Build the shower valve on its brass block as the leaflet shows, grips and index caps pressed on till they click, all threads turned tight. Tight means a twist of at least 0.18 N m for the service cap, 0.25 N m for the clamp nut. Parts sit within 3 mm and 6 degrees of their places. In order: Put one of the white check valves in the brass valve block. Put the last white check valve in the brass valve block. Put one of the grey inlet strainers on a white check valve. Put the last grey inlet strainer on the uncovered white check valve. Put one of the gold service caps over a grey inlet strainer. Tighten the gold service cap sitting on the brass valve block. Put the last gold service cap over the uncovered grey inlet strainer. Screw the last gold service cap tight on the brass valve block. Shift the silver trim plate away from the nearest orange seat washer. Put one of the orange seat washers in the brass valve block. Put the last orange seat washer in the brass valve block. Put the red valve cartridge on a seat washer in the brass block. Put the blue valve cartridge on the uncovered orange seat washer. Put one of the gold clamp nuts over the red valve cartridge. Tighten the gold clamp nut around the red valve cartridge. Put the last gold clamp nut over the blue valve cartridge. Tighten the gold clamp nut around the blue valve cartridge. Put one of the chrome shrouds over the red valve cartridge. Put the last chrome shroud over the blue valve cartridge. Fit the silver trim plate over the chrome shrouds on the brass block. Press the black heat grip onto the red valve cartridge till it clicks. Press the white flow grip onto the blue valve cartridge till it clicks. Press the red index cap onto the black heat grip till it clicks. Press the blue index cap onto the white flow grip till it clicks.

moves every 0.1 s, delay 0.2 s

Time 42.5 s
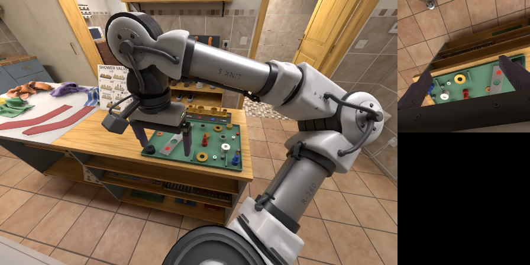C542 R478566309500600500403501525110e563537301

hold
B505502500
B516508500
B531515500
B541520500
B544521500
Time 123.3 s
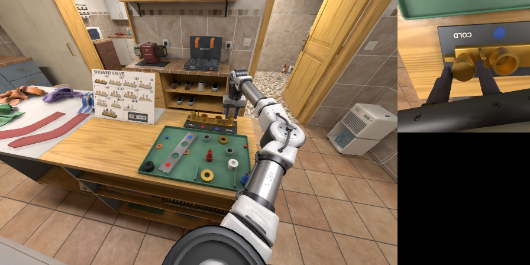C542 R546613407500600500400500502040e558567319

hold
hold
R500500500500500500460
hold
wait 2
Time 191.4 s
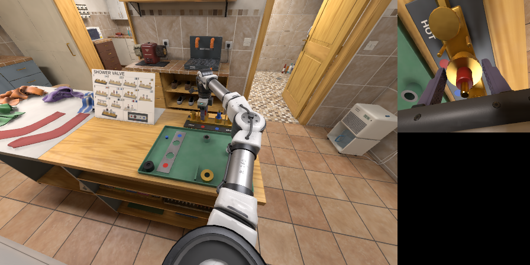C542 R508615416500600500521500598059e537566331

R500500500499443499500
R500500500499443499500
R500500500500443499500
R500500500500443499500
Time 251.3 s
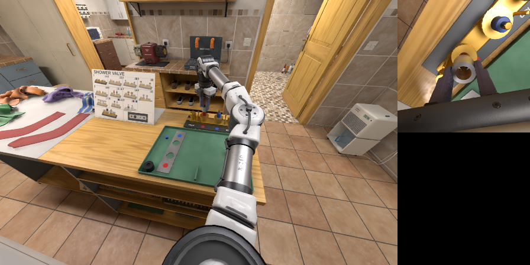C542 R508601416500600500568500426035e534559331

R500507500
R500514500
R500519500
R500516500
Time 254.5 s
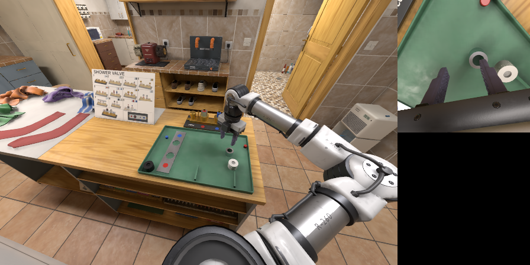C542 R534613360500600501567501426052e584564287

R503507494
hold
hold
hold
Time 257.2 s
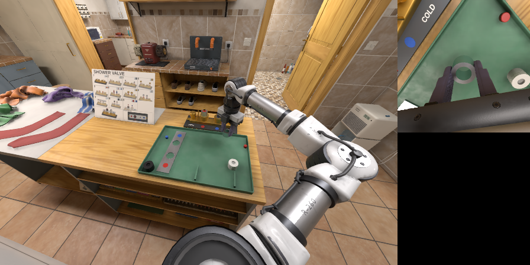C542 R534609376499600499568500426034e579564296

R493474554
R493477552
R494484547
R496499534
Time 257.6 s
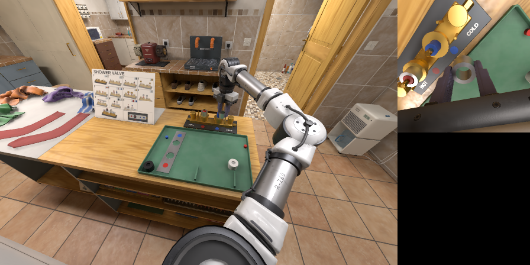C542 R530597399499600499568500426034e562558313

R498513520
R500517509
R501513503
R500507500
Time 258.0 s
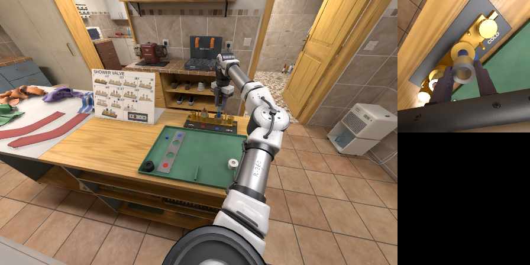C542 R529598411500600499567500426034e547557324

hold
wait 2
R500501500
R500503499
R500505499
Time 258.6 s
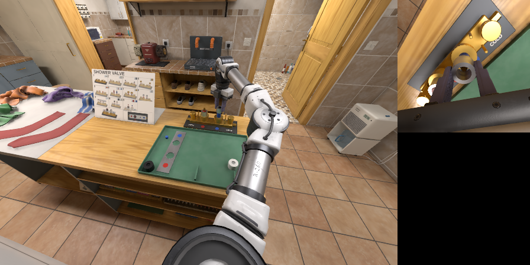C542 R529601411500600500568500426034e547559325

R500507500
R500514500
R500519500
R500516500
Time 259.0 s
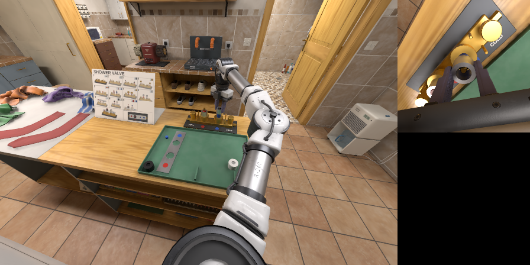C542 R529603411500600500568500426034e548560324

R500510500
hold
hold
hold
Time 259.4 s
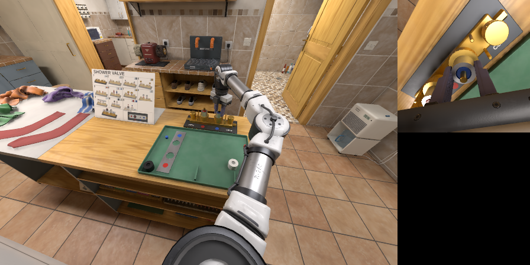C542 R529609411500600500567500426034e549563324

R500500500500500500511
hold
hold
hold
hold
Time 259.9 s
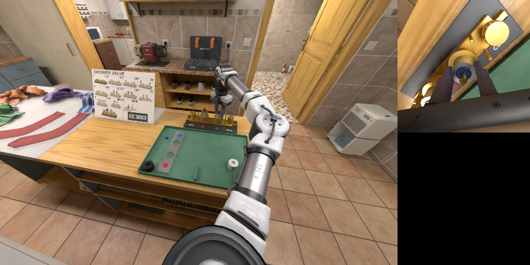C542 R529609411500600500567500426041e550563324

hold
R499489500500497500500
R497479498500494500500
R488474490500492500500
R476479481500491500500
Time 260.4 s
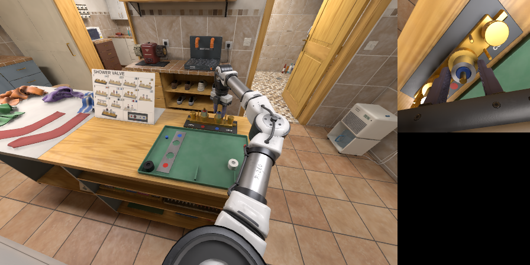C542 R529608411500600500569500427045e549562324

R464490471500490500500e514496491
R455503464500490500500e516503491
R451513461500491500500
R451518461499491500500
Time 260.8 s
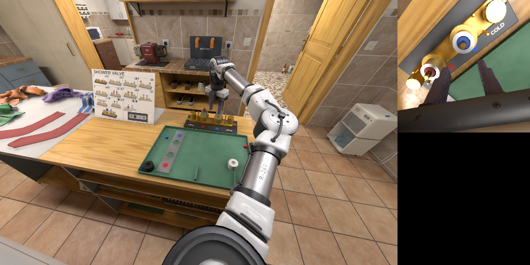C542 R519600404500600500578500437045e552558321

R452520461499490501500
R452521461499490501500
R452522462499490501500
R452522462499490501500
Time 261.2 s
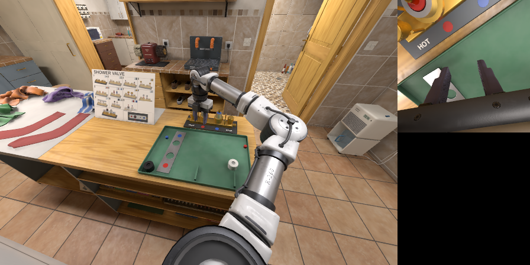C542 R499606387501600501586500448045e556561319

R454521464499491501500
R459520466499491500500
R465518472500490500500
R473516478500490500500e490511508
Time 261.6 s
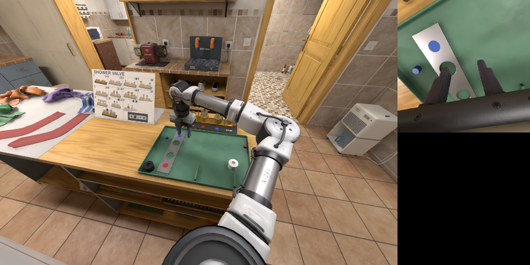C542 R479615372500600500592500461045e554564321

R482513486499491501500
R490510492499493501500
R495506496500496500500
hold
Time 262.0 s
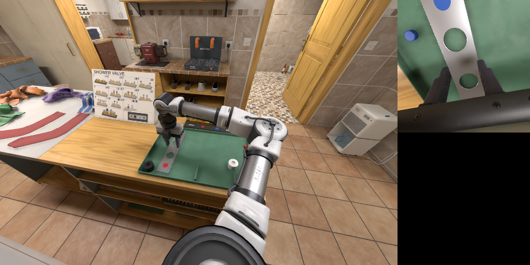C542 R468621362500600500597500474045e550568325

hold
hold
hold
R500500501500500500527
hold
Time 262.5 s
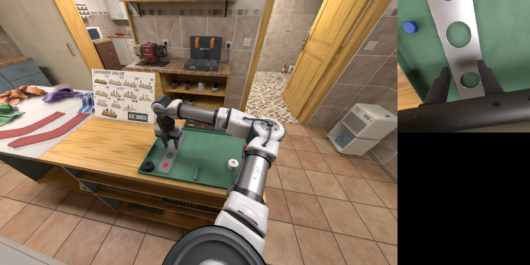C542 R466623361500600500597500478045e549569325

R500500500
hold
hold
hold
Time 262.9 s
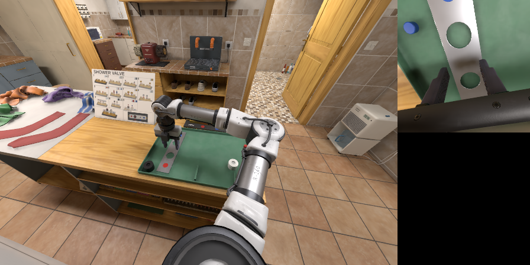C542 R466623361500600500597500478058e549569325

hold
R503504502
R505508504500499500500
R504510503
R501509501
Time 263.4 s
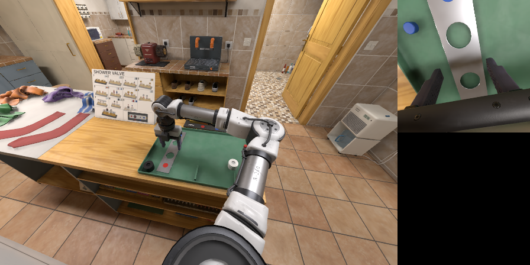C542 R467623362500600500597500478072e549569325

R500508500
R500506500
R500503500
hold
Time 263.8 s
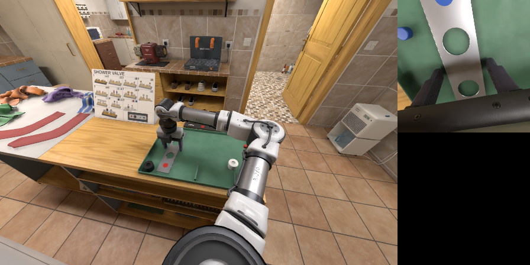C542 R468627362500600500598500478072e550571325

hold
R500500500500500500460
R500500500500500500460
R500500500500500500460
hold
R500500500500500500460
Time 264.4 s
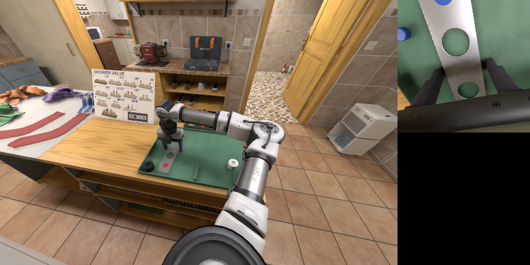C542 R468628362500600500598500478072e550571325

R500500500500500500490
R500500500500500500490
R500500500500500500490
R500494500
R500484500
R503471503500504500500
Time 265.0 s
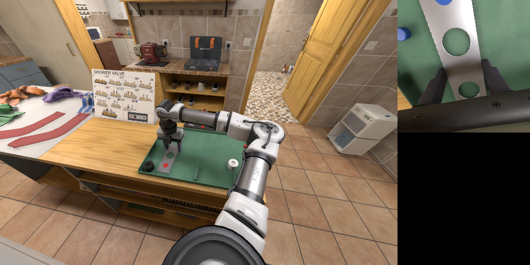C542 R468628362500600500598500478058e550571325

R508462508500509500500
R517458518500516500500
R528460528500522500500
R537465537500527500500
